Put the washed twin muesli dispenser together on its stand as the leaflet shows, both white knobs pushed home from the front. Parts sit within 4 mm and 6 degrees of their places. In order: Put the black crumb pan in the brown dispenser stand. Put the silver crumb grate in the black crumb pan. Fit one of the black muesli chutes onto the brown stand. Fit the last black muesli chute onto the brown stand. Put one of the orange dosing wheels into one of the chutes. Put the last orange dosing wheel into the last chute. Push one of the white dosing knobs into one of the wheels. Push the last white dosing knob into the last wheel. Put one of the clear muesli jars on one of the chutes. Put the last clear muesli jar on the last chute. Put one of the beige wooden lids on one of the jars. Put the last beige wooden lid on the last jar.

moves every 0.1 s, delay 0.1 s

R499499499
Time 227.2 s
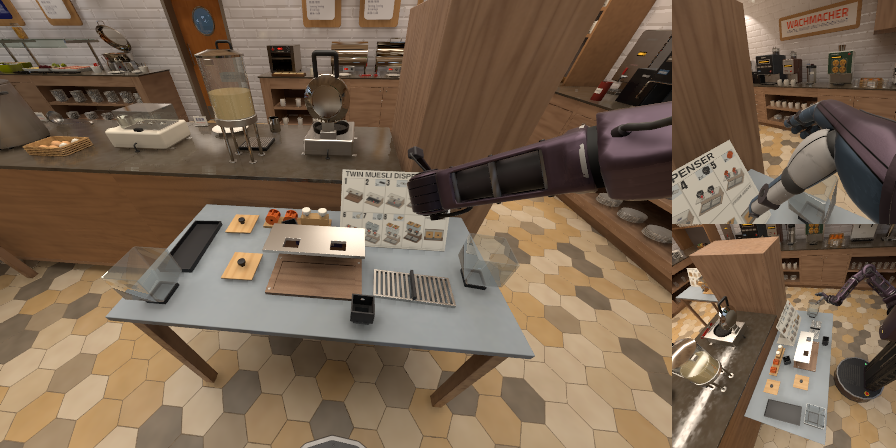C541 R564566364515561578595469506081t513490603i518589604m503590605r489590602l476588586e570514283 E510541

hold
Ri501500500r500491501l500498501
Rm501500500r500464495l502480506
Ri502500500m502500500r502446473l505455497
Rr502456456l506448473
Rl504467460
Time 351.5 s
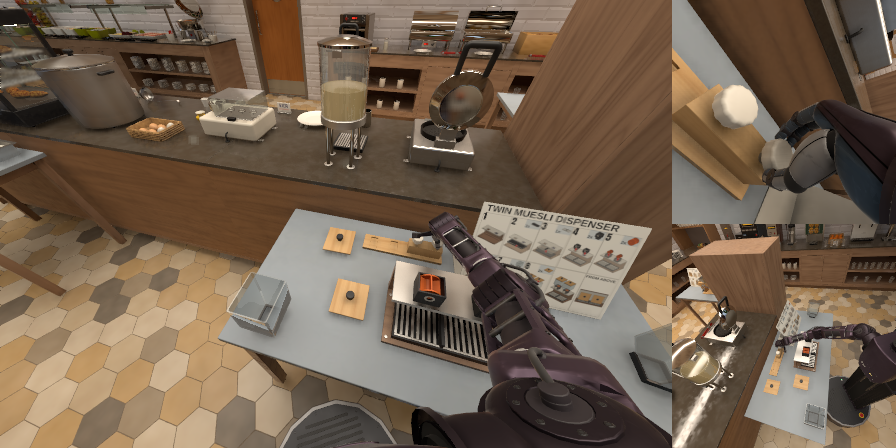C546 R589657380529595492527500596031t513517604i520561605m505561605r491534554l482533548e574596295 E486546

R499495499t501515497i499491499m500492498l501501498
R500490499r500500498
R500483499r500500498l500500498
R499477499
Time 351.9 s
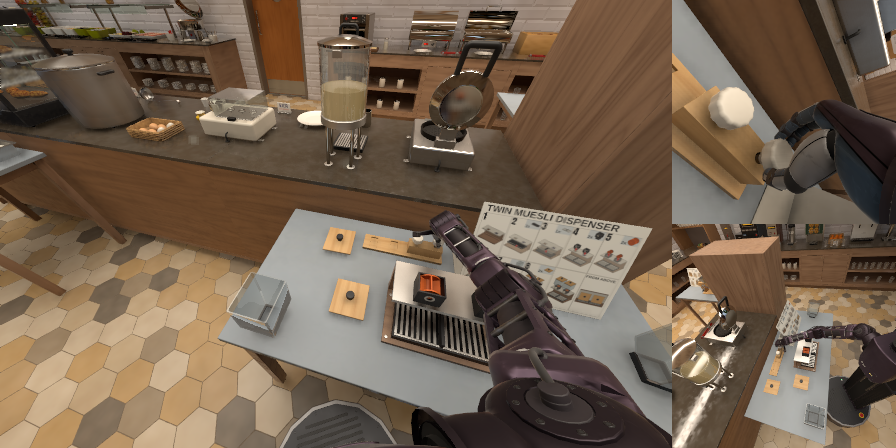C546 R589654380529595492526500596031t513517604i520560606m505560605r492534552l482533546e576595295 E486546

R499472499i499492498r500500498l500500498
R499472499
R500473499r500501498l500501498
R499478499
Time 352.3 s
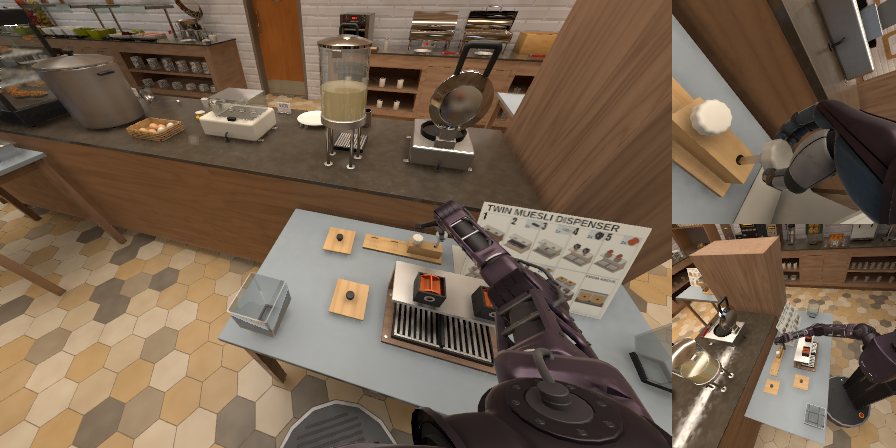C546 R589644380529595492526500596031t513517604i520560606m505560605r492534550l482534544e580592294 E486546

R499486499
Rt500516496r500501498l500501499
R499498499
hold
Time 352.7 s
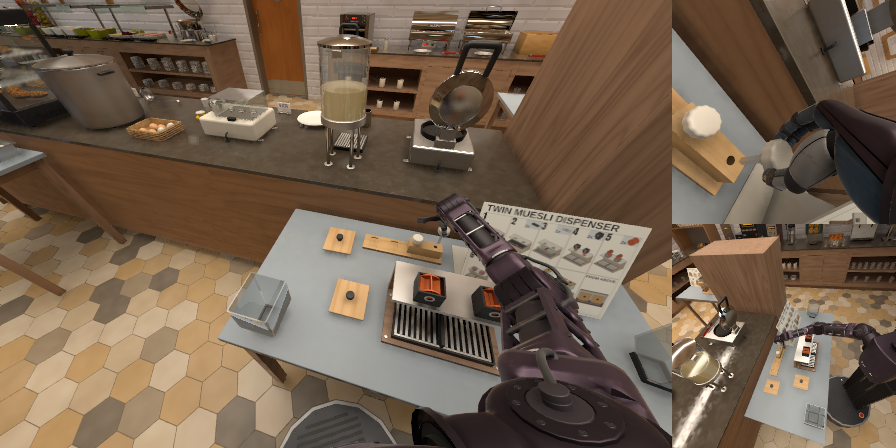C546 R589641379529595492527500596031t512517604i520560606m505560605r492535547l482535543e581591294 E486546

hold
R499493495502497499500
R498486491504494498500
R498483488505489496500e525490481
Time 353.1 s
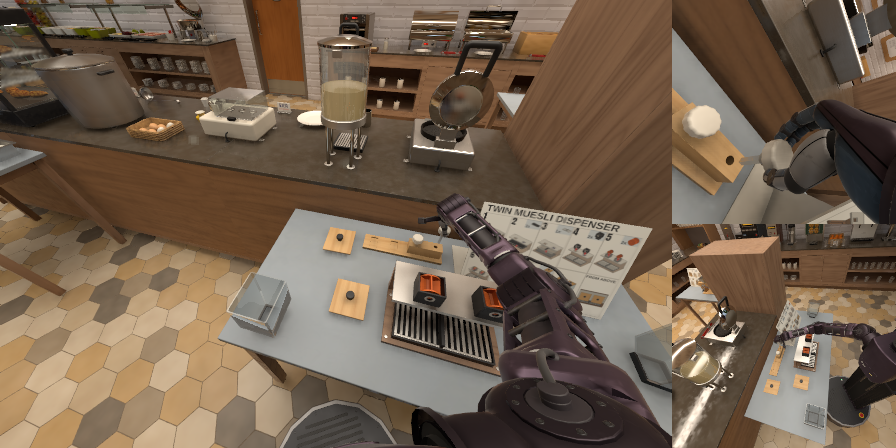C546 R589638378530595496523497597031t512517604i520560606m505560605r492535547l482535543e584590291 E486546

R498485487504486494500
R498487486504483491500
R497488487504482490500
R496487487505482490500
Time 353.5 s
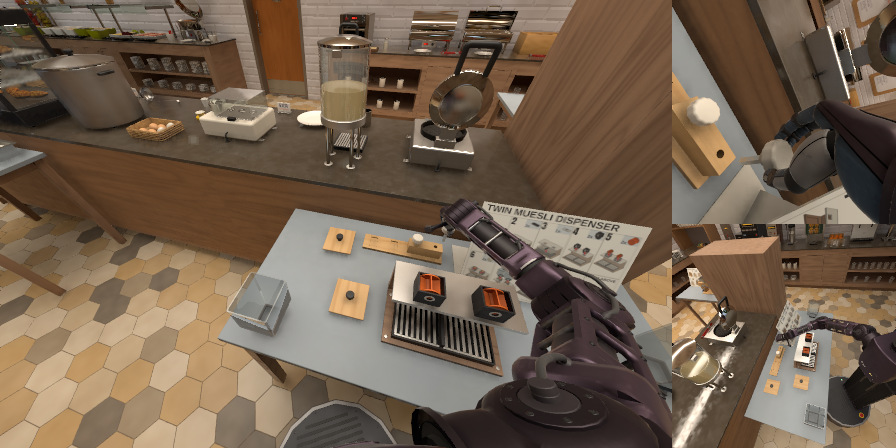C546 R589633374540591508502490599031t512517604i520560606m505560605r492535547l482535543e593585284 E486546

R495487488505482490500
R494487488506482490500t502516496r500501500
R493487488507483490500
R492487488507483489500
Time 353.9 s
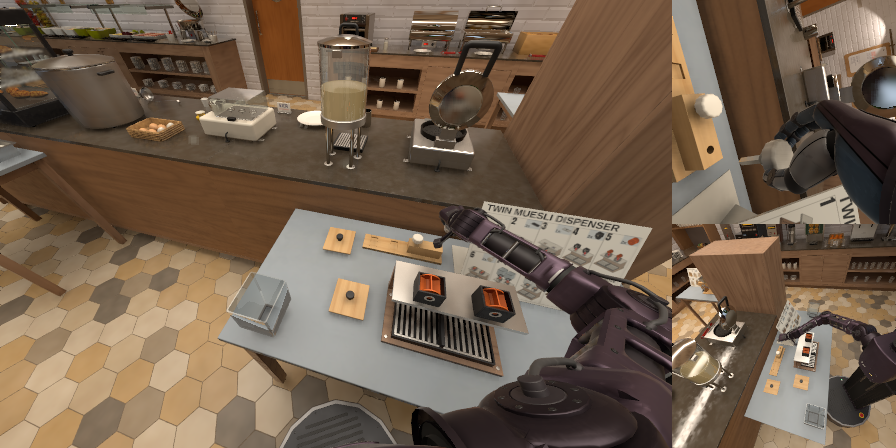C546 R587628370548584526476484596031t512517604i520560606m505560605r492536547l482535543e600579277 E486546

R491487487508484489500
R490487487508484489500
R490487486508484490500
R490488487508485490500
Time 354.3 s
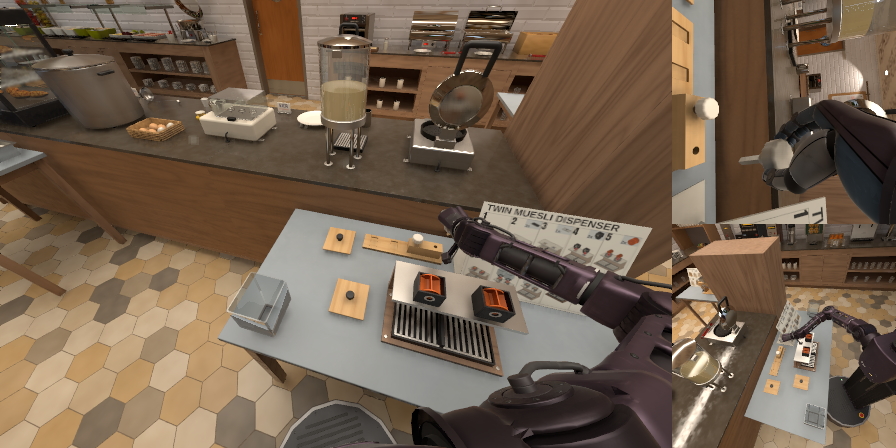C546 R584622366552573545454479586031t512517604i520560606m505560605r492536547l482535543e604572272 E486546

R489488486509486490500
R489490486509487490500
R489490486508488491500
R489492486508488491500
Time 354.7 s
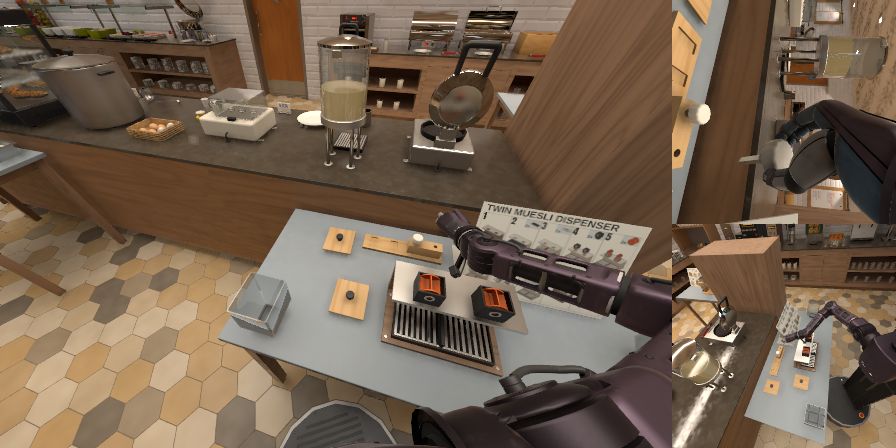C546 R580618361551560562436477574031t513517604i520560606m505560605r492536547l482535543e607564269 E486546

R489492485508489491500
R490493485508489492500
R490494484508490492500
R489495483509489492500
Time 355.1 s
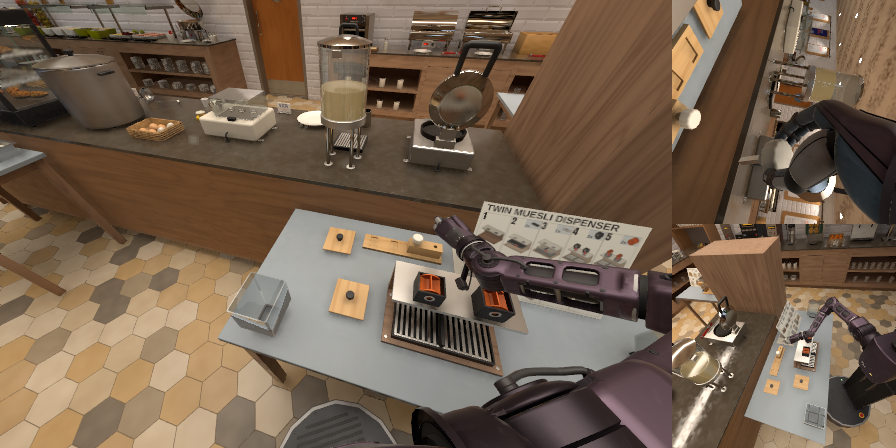C546 R576615356546547575424478561030t513517604i520560606m505560605r492536547l482535543e608557269 E486546

R488496481509489491500
R488497479510489491500
R488498477510490491500
R489499477510490492500
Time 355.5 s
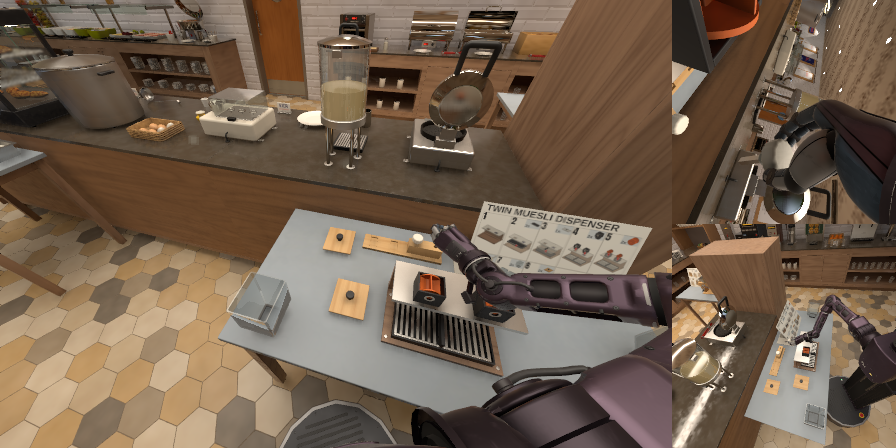C546 R572613348539531586414480547030t513517604i520560606m505560605r492536547l482535543e608553269 E486546

R490500477509491493500
R490502476509491493500
R490503474510492493500
R489505466512491492500
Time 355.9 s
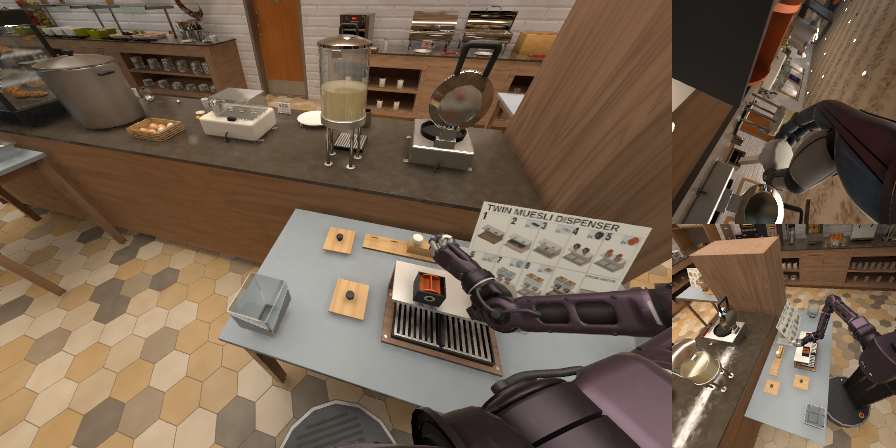C546 R568613339531516594407484533030t513517604i520560606m505560605r492536547l482535543e608553269 E486546

R489506459514492491500
R489506452515493491500
R490506451515495491500
R493505461511498493500
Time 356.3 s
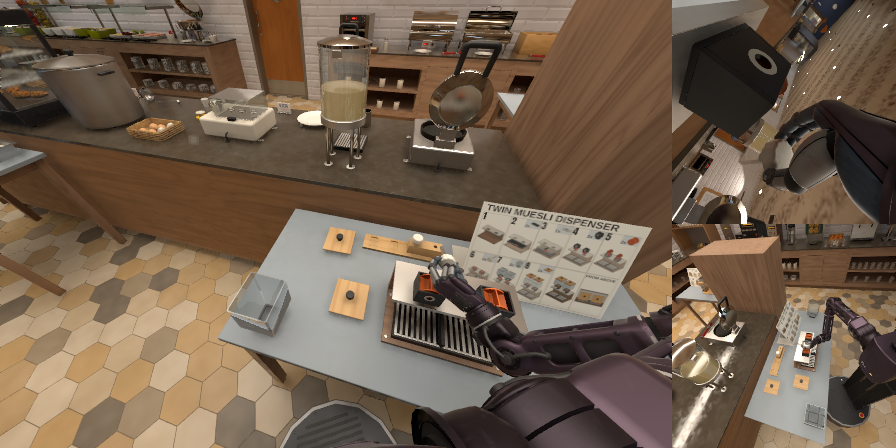C546 R563615322522495597403490522030t513517604i520560606m505560605r492536547l482535543e609559266 E486546

R495503475507500496500
R495503483505501498500e503514485
R497501485505501497500e504513475
R500501484505501496500e504511472
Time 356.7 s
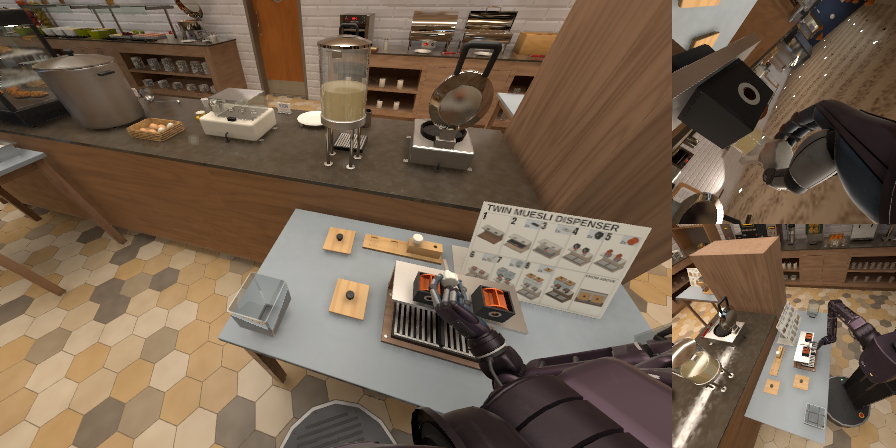C546 R562616314522487597403492521030t513517604i520560606m505560605r492536547l482535543e609564261 E486546

R501501479506502496500
R498504468507505495500
R493509459509507494500e496530444
R490516457508508493500e490536435
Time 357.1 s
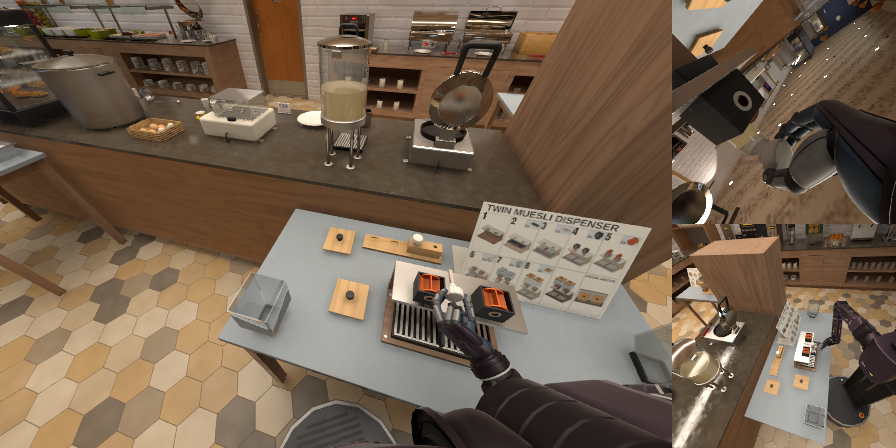C546 R561617302526476594404496526030t513517604i520560606m505560605r492536547l482535543e610572245 E486546

R487521463506508494500e483537436
R484524475502505496500e480533452
R482524486499502499500e481528469
R481524496497499501500
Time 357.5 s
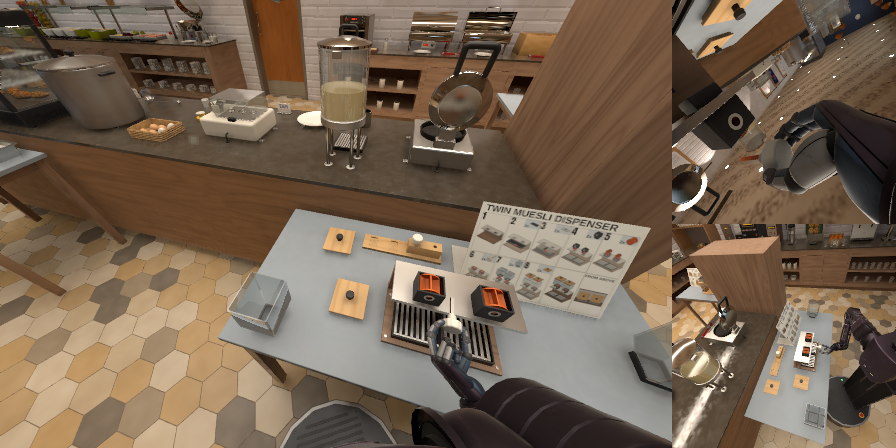C546 R556625292532470590406500533030t513517604i520560606m505560605r492536547l482535543e603585226 E486546

R481522503497497501500
R484516507497495501500
R488509509498495500500
R493504507499496500500
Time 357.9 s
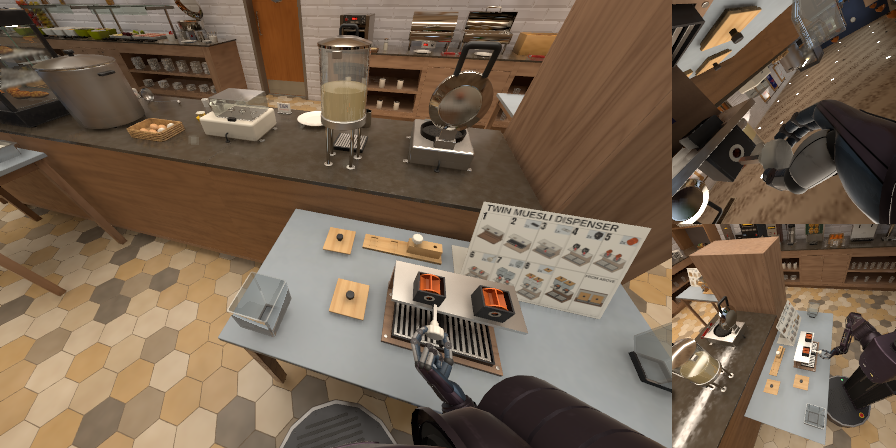C546 R550632293528474592404500529030t513517604i520560606m505560605r492536547l482535543e599591225 E486546

hold
hold
hold
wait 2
R498500501
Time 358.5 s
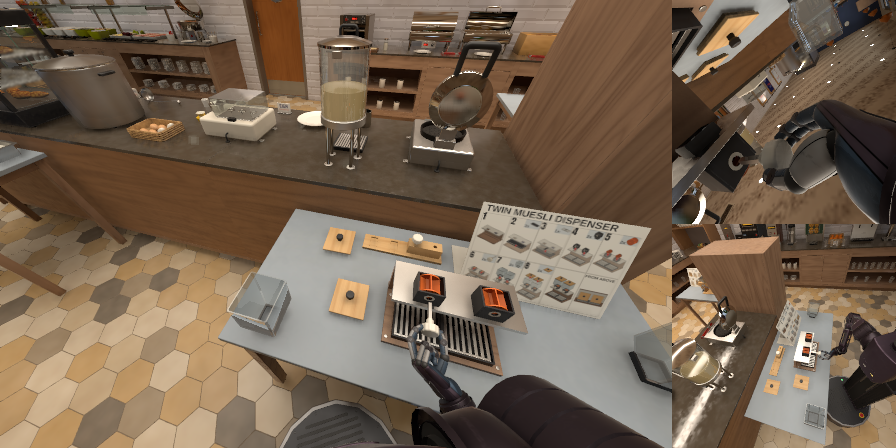C546 R550633294526474593404500527030t513517604i520560606m505560605r492536547l482535543e599592226 E486546

Rt501515497i500492498
hold
R499500501
hold
hold
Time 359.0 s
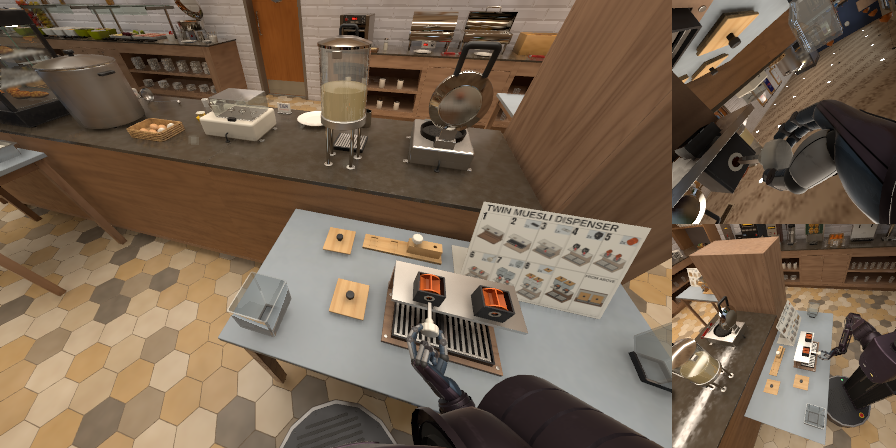C546 R549633294526474593404500527030t513517604i521560605m505560605r492536547l482535543e599592226 E486546

R500500503501500500500
R500500505502500499500
R501500507502500499500
R500500506
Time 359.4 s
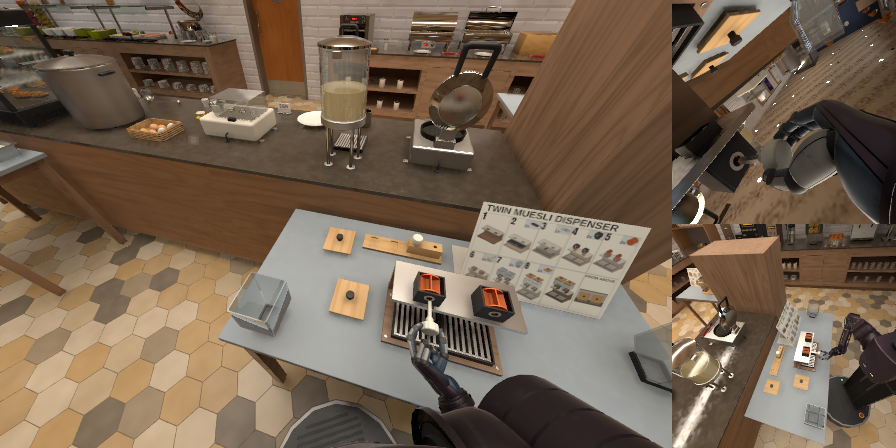C546 R550633295526472592404500527030t513517604i521560605m505560605r492536547l482535543e599592227 E486546

R500500505
R500500504
R501500505
R500500505
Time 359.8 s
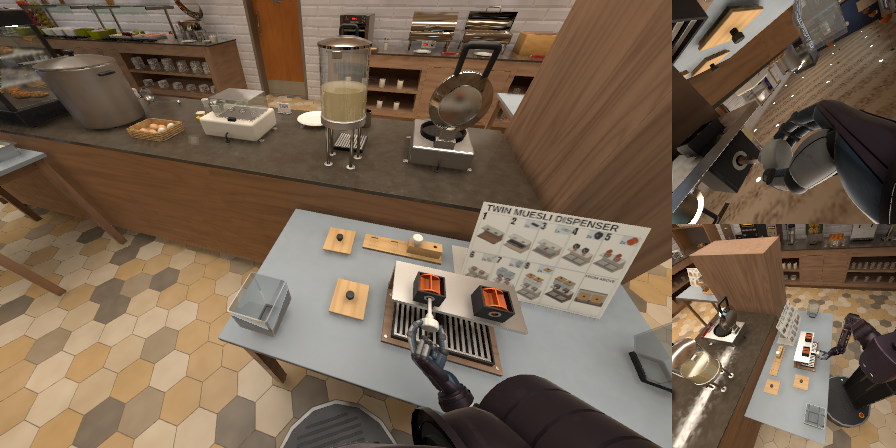C546 R550633297526472592404500527030t513517604i521560605m505560605r492536547l482535543e599593228 E486546

R500500505
R500500506
R500500505
R500500503
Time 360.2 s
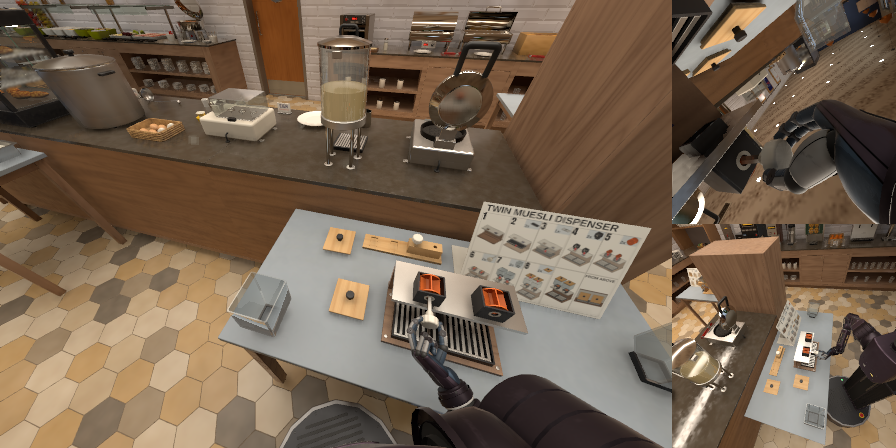C546 R551633299526472592404500527030t513517604i521560605m505560605r492536547l482535543e599593229 E486546

hold
hold
hold
R500499506499500500500
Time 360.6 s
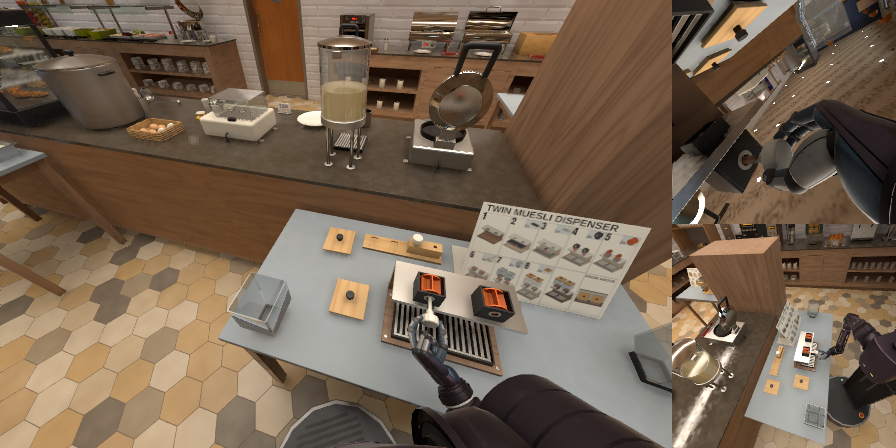C546 R551633299526472592404500527030t513517604i521560605m505560605r492536547l482535543e599593229 E486546

R502499511498500500500
R503499515
R503500515
R502500514t502516497
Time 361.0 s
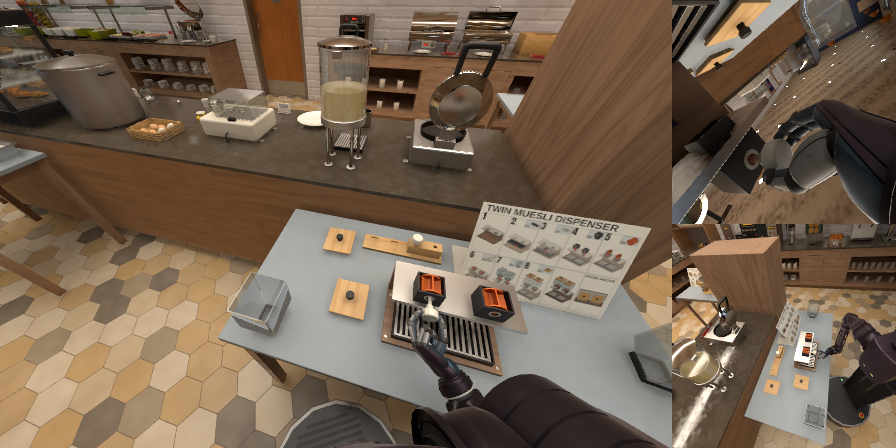C546 R552633304526473593404500527030t513517604i521560605m505560605r492536547l482535543e600592231 E486546

R502500511
R501499508
R501500506
R500500504
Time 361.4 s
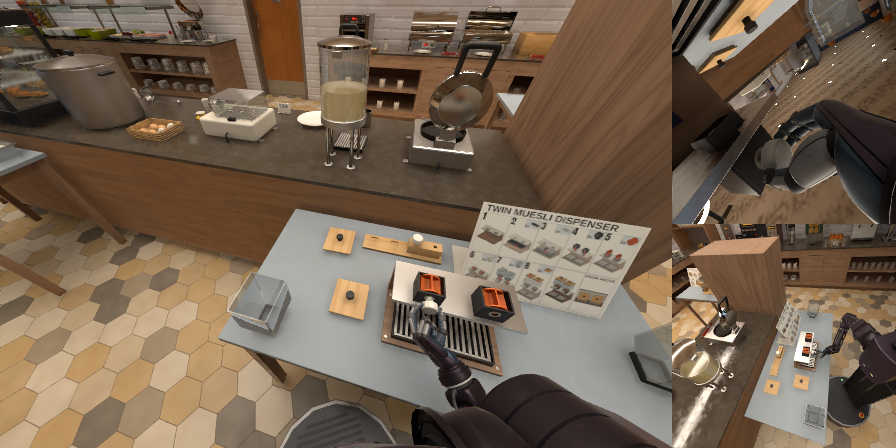C546 R553633307526473593404500527030t513517605i521560605m505560605r492536547l482535543e600593233 E486546

R500500503
hold
hold
Rt501512498i498494499m499494498
Rt500504500i499498500m500498500
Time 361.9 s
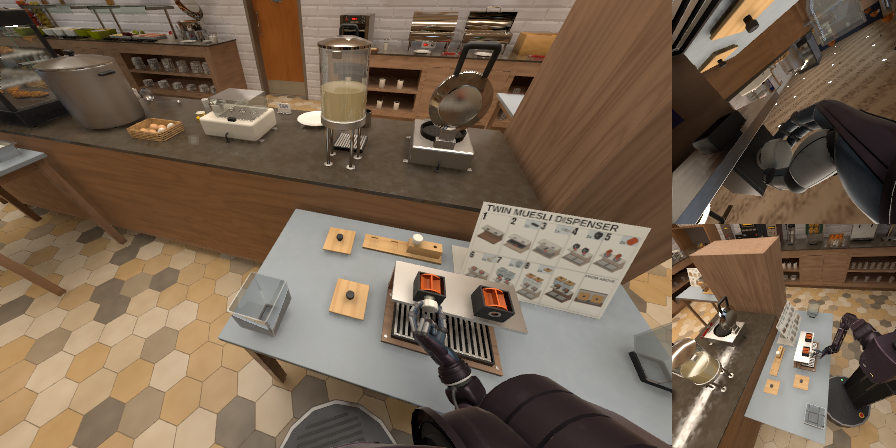C546 R554633308526473593404500527030t513517605i521560605m505560605r492536547l482535543e600593233 E486546

Rt500499500i500501500m500501500
Rt500497500i501503500m501503500
Rt500495500i501505500m500505500
Rt500492500i500509500m500509500r500500501l500500502
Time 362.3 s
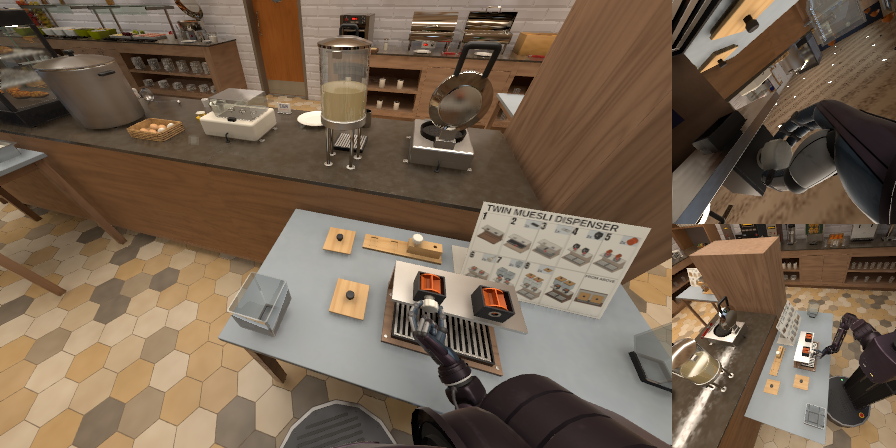C546 R554633308526473593404500527035t513514605i521562606m506562605r492536547l482535543e600593233 E486546

Rt500495500i499507500m500506500r500498505l500499503
Ri499504500r500499504l500498505
hold
Rr500500502l500500502
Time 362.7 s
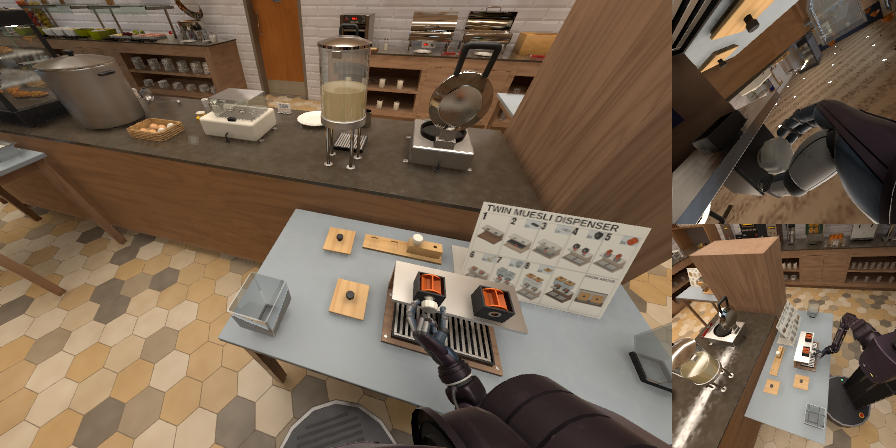C546 R554633308526473593404500527048t513509605i520570606m506569606r492535551l482533547e600593233 E486546

R498500500l501500501
R497500495r500500502l501500501
R495500489t500501500l501499502
R493500480r500500502l500500501
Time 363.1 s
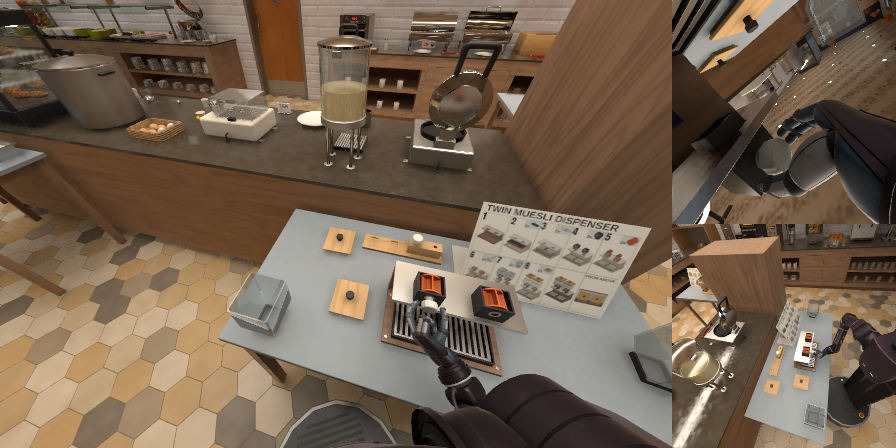C546 R553633306526473593404500527048t513509605i520570606m506569606r492535553l482533549e600593232 E486546

R493498475l500500501
R500492478500502502500
R509484486500505503500r500499501
R517476494501506504500i500499500
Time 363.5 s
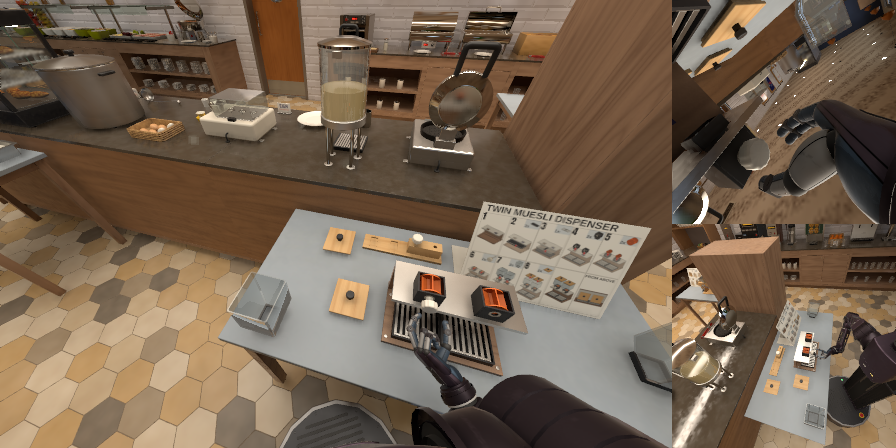C546 R553630298529474592405498530048t513509605i520570606m506569606r492534555l482533550e601589229 E486546

R520471501501506503500
R516472515500502502500
R509476530499499502500
R502481541498497501500
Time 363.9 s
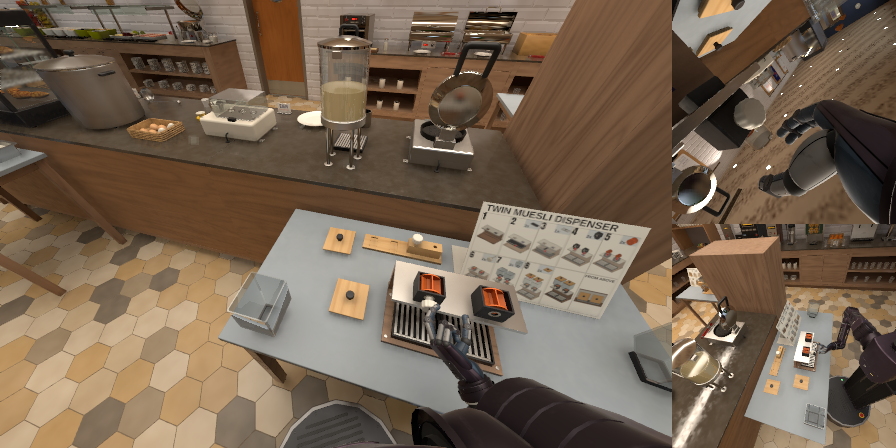C546 R560620303533476591406495533047t513509605i520569606m506569606r492533555l482533550e607579234 E486546

R500485547497497501500
R500488548497498500500
R502489547496501500500
R505490545495503500500
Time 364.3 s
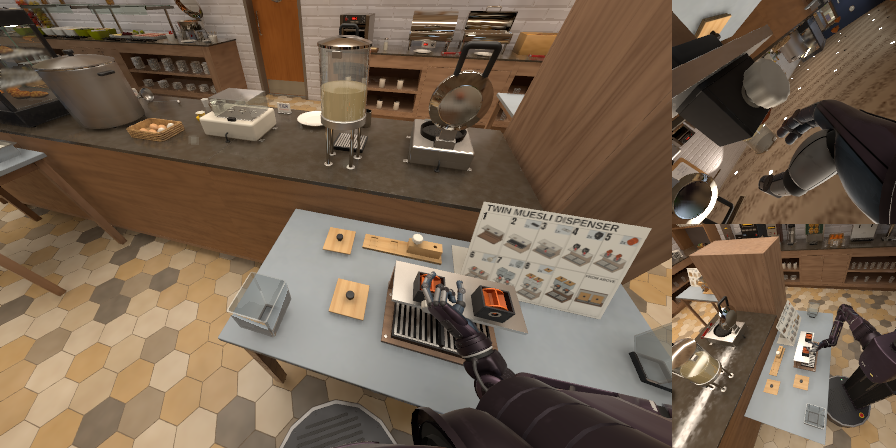C546 R561615320531479593405495531047t513509605i520569606m506569606r492533555l482533550e608576244 E486546

R507490544495505500500
R510491542494506501500
R511491541493507501500
R511491537492508501500
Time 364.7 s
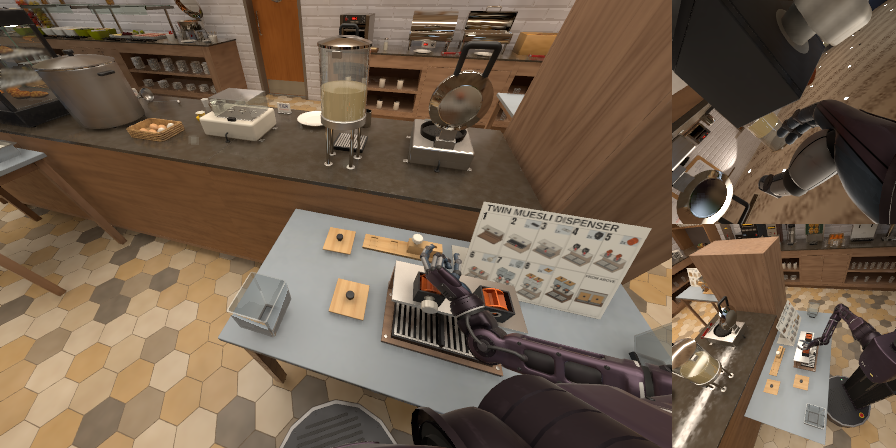C546 R565611337538487592408497538047t513509605i520569606m506569606r492533555l482533550e608575251 E486546

R511492534492508502500
R511494530492508503500
R512496528491508503500
R512498528490508503500
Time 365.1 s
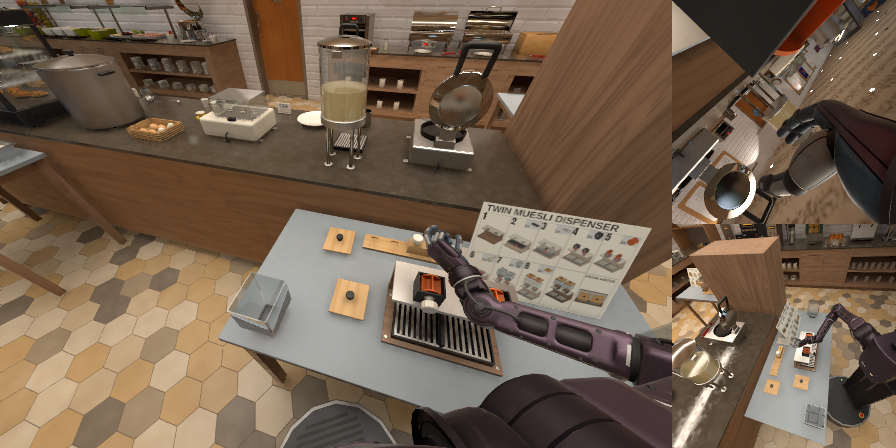C546 R570609349548498588412499548047t513509605i520569606m506569606r492533555l482533550e608575256 E486546

R512499527489508504500
R511501526488508505500
R510504524487507506500
R509507522486507507500
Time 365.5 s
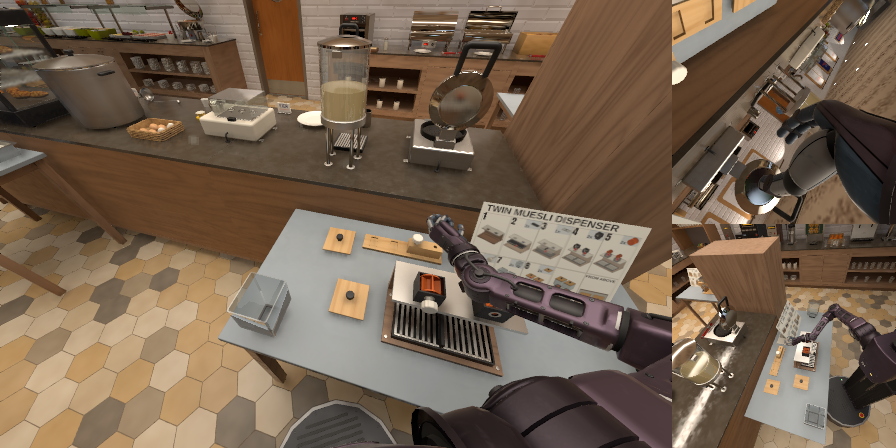C546 R575610359556514581418502557047t513509605i520569606m506569606r492533555l482533550e607574263 E486546

R508509520486507508500
R505511517486506509500
R503513514487505509500
R502514512487505510500
